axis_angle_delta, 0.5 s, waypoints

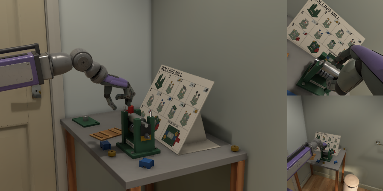R 684 19 179, 18 5 -98, 98 3 18, 36, tips 15 22 121, 24 73 123, 6 73 123, -9 31 78, -18 32 70. Base. Camera 265 -1266 555, 36 90 -25, 93 -37 -1

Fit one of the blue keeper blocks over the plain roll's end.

position: -4.9 2.5 -6.5; rotation: 0.56 0.83 0.01 16.4; gripper: 3.8; thumb: 0.0 -0.1 0.1; index: 0.0 0.0 0.0; middle: 0.0 0.1 0.0; ring: 0.0 0.0 0.0; little: 0.0 0.0 0.1
